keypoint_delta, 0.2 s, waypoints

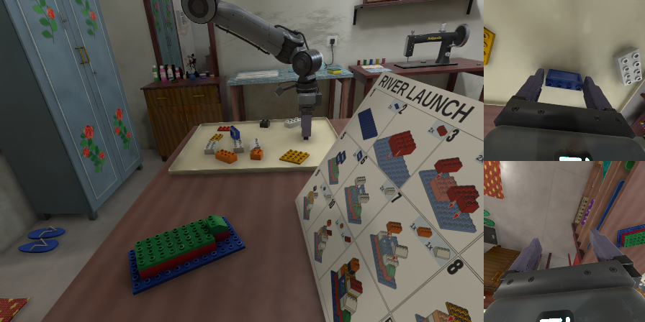R -483 139 383, 0 100 0, 94 0 35, 94. L 187 318 842, 0 100 0, 17 0 99, 75. Base. Camera 351, -4 45 89, 100 9 0

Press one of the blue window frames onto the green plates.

R500500500 L500500500496500476505500523 B500500500
